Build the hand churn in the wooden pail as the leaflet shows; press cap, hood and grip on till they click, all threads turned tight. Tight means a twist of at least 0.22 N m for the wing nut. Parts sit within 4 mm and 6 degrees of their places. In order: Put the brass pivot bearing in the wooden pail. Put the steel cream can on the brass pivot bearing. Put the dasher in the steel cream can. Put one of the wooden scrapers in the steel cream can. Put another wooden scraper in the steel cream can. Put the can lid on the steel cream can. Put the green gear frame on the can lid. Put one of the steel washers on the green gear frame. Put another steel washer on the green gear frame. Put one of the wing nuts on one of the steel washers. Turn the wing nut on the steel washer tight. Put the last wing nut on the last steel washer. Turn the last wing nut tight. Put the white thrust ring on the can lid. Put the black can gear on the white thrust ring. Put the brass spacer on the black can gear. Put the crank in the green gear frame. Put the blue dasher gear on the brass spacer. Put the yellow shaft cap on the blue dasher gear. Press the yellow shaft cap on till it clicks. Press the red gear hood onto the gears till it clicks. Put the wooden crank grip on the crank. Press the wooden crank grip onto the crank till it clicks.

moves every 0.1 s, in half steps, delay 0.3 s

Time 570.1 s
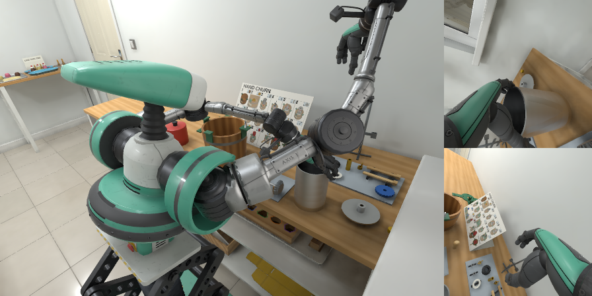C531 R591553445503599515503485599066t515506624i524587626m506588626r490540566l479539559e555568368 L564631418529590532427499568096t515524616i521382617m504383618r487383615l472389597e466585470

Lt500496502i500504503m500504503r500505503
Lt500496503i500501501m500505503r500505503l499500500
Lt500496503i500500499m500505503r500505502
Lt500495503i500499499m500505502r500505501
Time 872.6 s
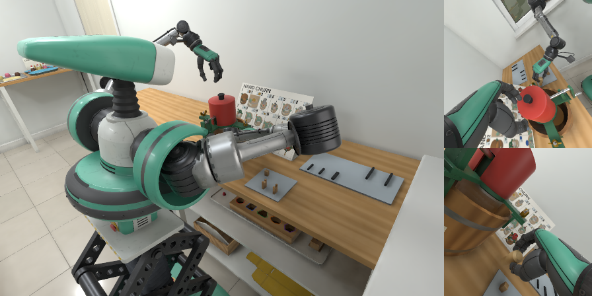C531 R515635465531589534536456583022t515529624i524566625m507565625r490542556l478542551e545566369 L481572511503600502413502550042t515482624i523425625m506424626r490460566l478461559e387558503

R388504462546496464500e450642581
R390504465545496467500e441664542
R389504466545496467500e431678503
R382504466546498464500e417668488
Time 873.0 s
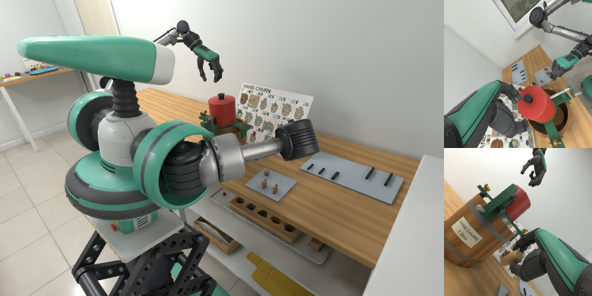C531 R493633457549563561517425564022t515529624i524566625m507565625r490542556l478542551e541582386 L481572511503600502413502550042t515482624i523425625m506424626r490460566l478461559e387558503

R378502471544498465500e406638493
R375498477539496468500e402608495
R393496492531496474500e419578495
R422494507522498482500e436552496
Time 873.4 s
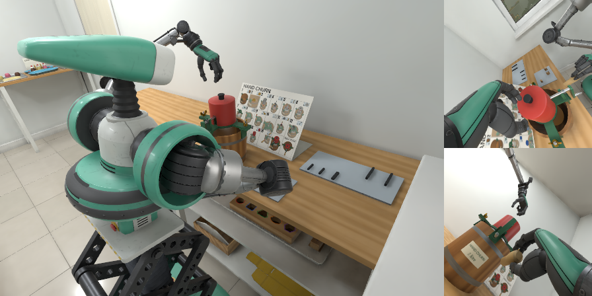C531 R471631451558528576497407536022t515529624i524566625m507565625r490542556l478542551e528615391 L481572511503600502413502550042t515482624i523425625m506424626r490460566l478461559e387558503

R462498522512498490500e465530489
R495500529506498494500e490516480
R509502522t503517495m499491497r500501500e505506482
R506500510
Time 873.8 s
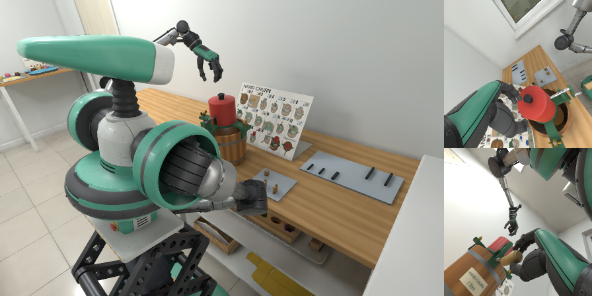C531 R453629450560505580483403518022t515529624i524566625m507565625r490542556l478542551e511632390 L481572511503600502413502550042t515482624i523425625m506424626r490460566l478461559e387557503

R501500502
hold
hold
R504498502502502499500
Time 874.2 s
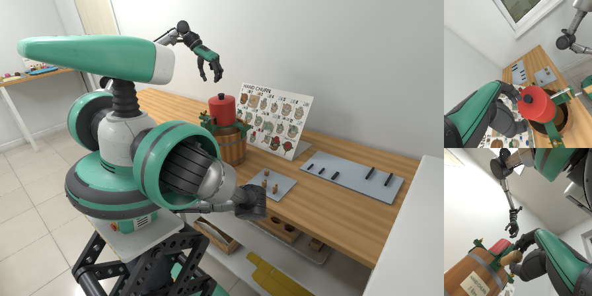C531 R453629454559501581480403516022t516529624i524566625m506564625r490543556l478542551e510634387 L481572511503600502413502550042t515482624i523425625m506424626r490460566l478461559e386557503

R508498509e499506491
R510498512502502499500e499508484
R509500511e498508482
R509500511t501517495m500493497e500506486
R509500511e500506486
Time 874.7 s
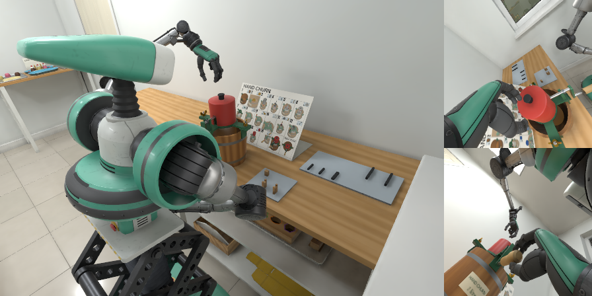C531 R454629455560500580480403515022t516529624i524566625m506564625r490543556l478542551e510634387 L481572511503600502413502550042t515482624i523425625m506424626r490460566l478461559e386557503

R511500514e501506487
R513500518e502504489
R515500519e503502493
R513500518e504498500
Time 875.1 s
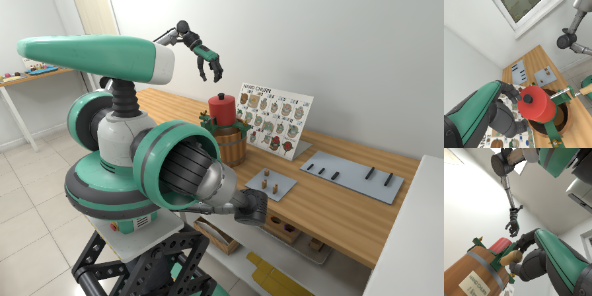C531 R456629457560500580480403515022t516529624i524566625m506564625r490543556l478542551e510636383 L481572511503600502413502550042t515482624i523425625m506424626r490460566l478461559e386557503

R509500511
hold
R500498500
hold
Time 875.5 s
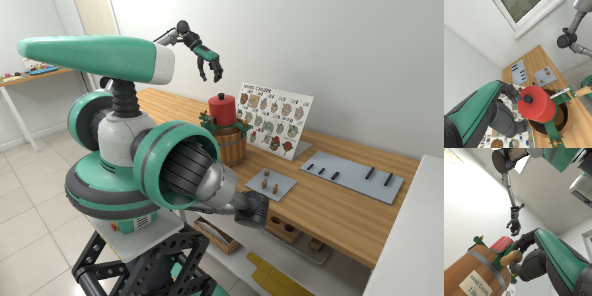C531 R459629461560500580480403515022t516529624i524566625m506564625r490543556l478542551e511636382 L481572511503600502413502550042t515482624i523425625m506424626r490460566l478461559e386558503

Rt500514496i499493498m500494498
Rt500506498i500497499m500497499
Rt500499500i500501500m500501500
Rm500501500
Rt501499500i500502500m500502500
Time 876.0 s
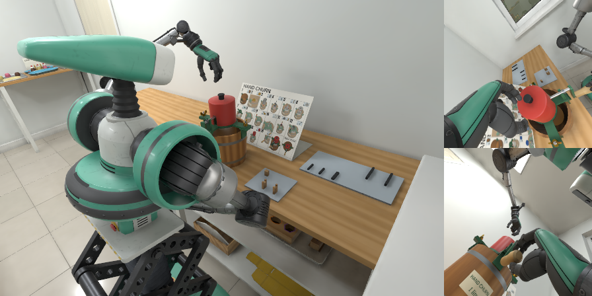C531 R459629461560500580480403515022t516529624i524566625m506564625r490543556l478542551e511636382 L481572511503600502413502550042t515482624i523425625m506424626r490460566l478461559e387558503

Rt500498500i500503500m500502500
Rt500495500i500505500m500505500
Rt500490500i500510500m500510500r500500503l501498503
Rt500491500i500507500m500510500r500497506l500498505
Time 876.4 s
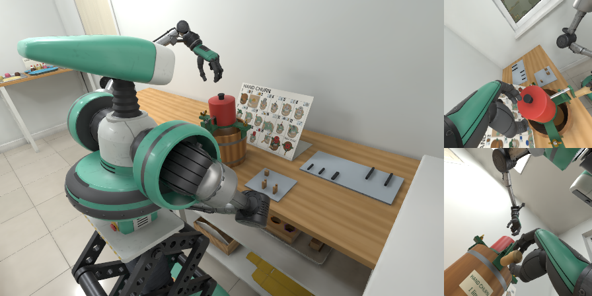C531 R459629461560500580480403515026t516526624i524568625m506566625r490543556l478542551e511636382 L481572511503600502413502550042t515482624i523425625m506424626r490460566l478461559e387558503

Rr500499504l500499504
Rr500497504l500500502
Rr500498503l501500502
R499500498r500499503
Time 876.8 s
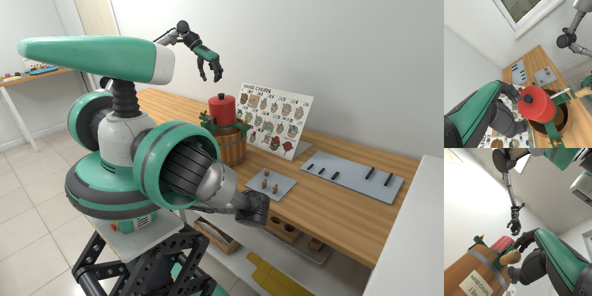C531 R459629461560500580480403515043t516518624i524577625m506575625r490542559l479540554e511636382 L481572511503600502413502550042t515482624i523425625m506424626r490460566l478461559e387558503

R489500486r500500502
R476500470l500500502e485514484
R468500461r500501502e478522469
R471500462l500500502e479522471
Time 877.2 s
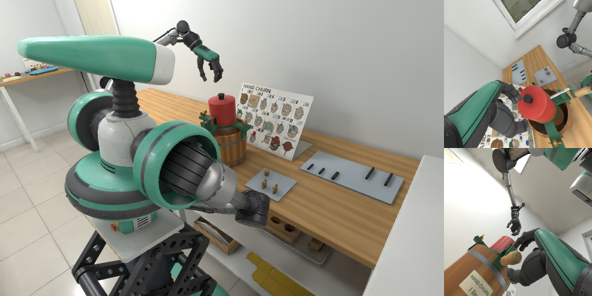C531 R459629461560500580480403515047t515516624i524577625m506578625r490539564l479539557e511636382 L481572511503600502413502550042t515482624i523425625m506424626r490460566l478461559e387558503

R481500474
hold
R500498500
hold
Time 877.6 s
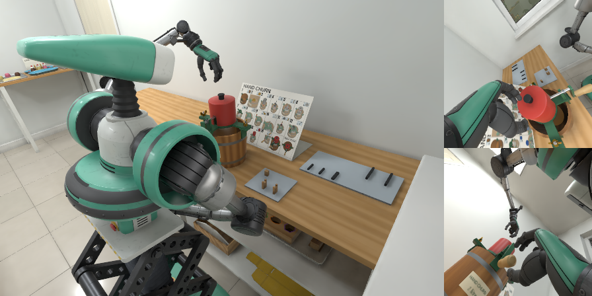C531 R454629455560500580480403515047t515516624i524577625m506578625r490540566l478539559e508639377 L481572511503600502413502550042t515482624i523425625m506424626r490460566l478461559e386557503

hold
hold
hold
R500500500
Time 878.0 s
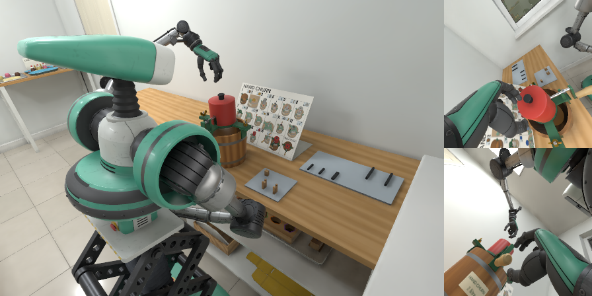C531 R453629453560500580480403515047t515516624i524577625m506578625r490540566l478539559e507640377 L481572511503600502413502550042t515482624i523425625m506424626r490460566l478461559e386558503

Rt500497501i499505501m500495498
Rt500489502i497514502m499480487
Rt499480500i494522500m499472472
Rt500477498i494521497m501473459
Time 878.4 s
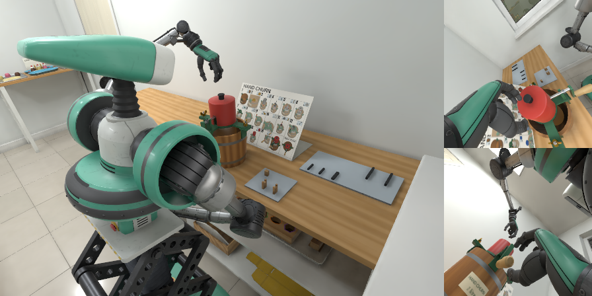C531 R453629453560500580480403515047t515516624i524577625m506578625r490540566l478539559e507640377 L481572511503600502413502550042t515482624i523425625m506424626r490460566l478461559e386558503

Rt500483497i494513497m501486465
Ri498507498m501495483
Ri498502499m501498493
Rm500500496
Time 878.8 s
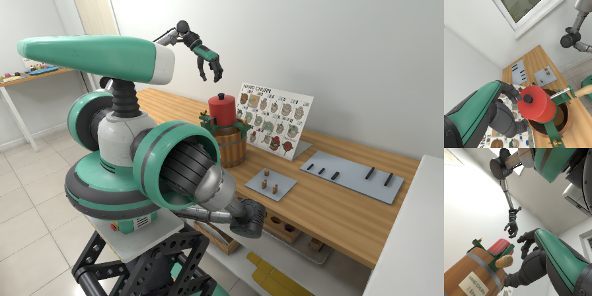C531 R453629453560500580480403515059t515501626i520596627m505553604r490540566l478539559e507640377 L481572511503600502413502550042t515482624i523425625m506424626r490460566l478461559e386558503

hold
hold
hold
hold
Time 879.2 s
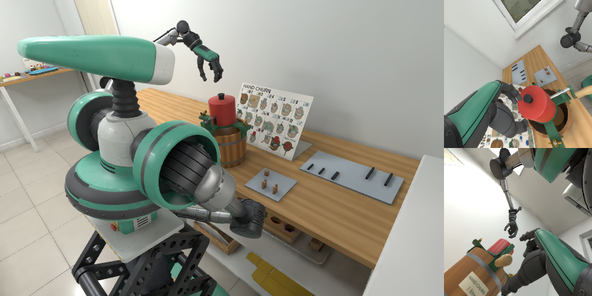C531 R453629453560500580480403515072t515488623i515605624m506543576r490540566l478539559e507640377 L481572511503600502413502550042t515482624i523425625m506424626r490460566l478461559e386558503

hold
hold
hold
hold
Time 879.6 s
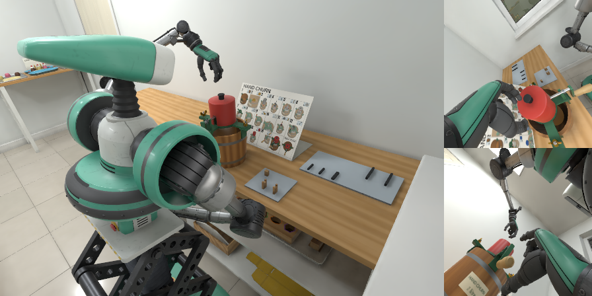C531 R453629453560500580480403515072t515488623i515605623m506544574r490540566l478539559e507640377 L481572511503600502413502550042t515482624i523425625m506424626r490460566l478461559e386558503

hold
hold
hold
hold
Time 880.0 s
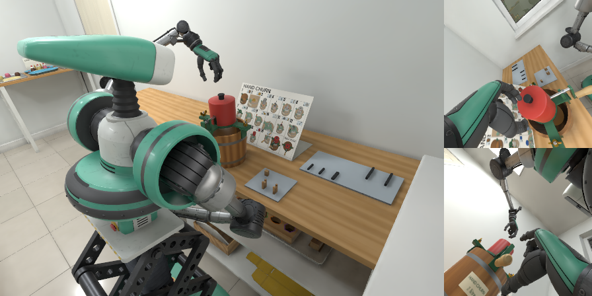C531 R453629453560500580480403515072t515488623i515605623m506544574r490540566l478539559e507640377 L481572511503600502413502550042t515482624i523425625m506424626r490460566l478461559e386558503

hold
hold
hold
hold
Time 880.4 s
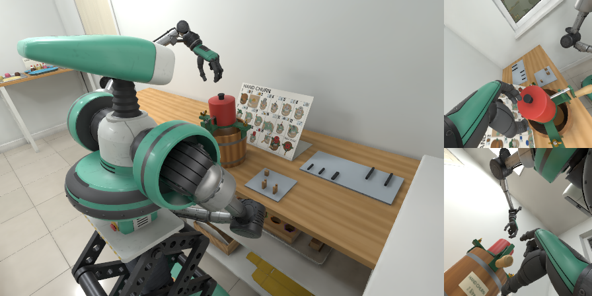C531 R453629453560500580480403515072t515488623i515605623m506544574r490540566l478539559e507640377 L481572511503600502413502550042t515482624i523425625m506424626r490460566l478461559e386558503

hold
hold
hold
hold
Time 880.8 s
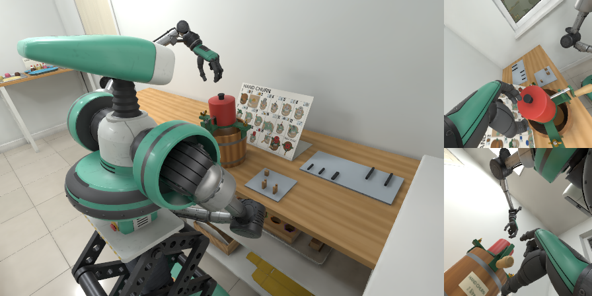C531 R453629453560500580480403515072t515488623i515605623m506544574r490540566l478539559e507640377 L481572511503600502413502550042t515482624i523425625m506424626r490460566l478461559e386558503

hold
hold
hold
hold
